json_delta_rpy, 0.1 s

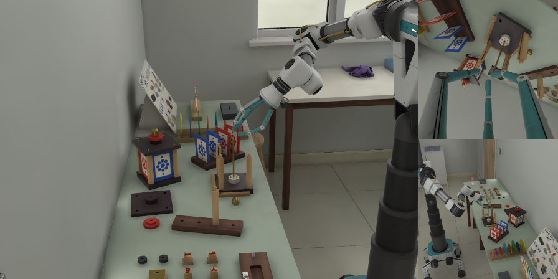R 544 -177 218, 69 -3 -73, 6 100 1, 25, tips 0 -31 200, 11 6 200, -11 6 200. Base. Camera 709 1389 872, -4 -92 -40, -100 5 -3

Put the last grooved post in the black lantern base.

{"arm": {"position": {"x": 3.2, "y": 23.0, "z": -4.7}, "rotation": {"roll": -0.1, "pitch": 0.8, "yaw": -1.2}}}
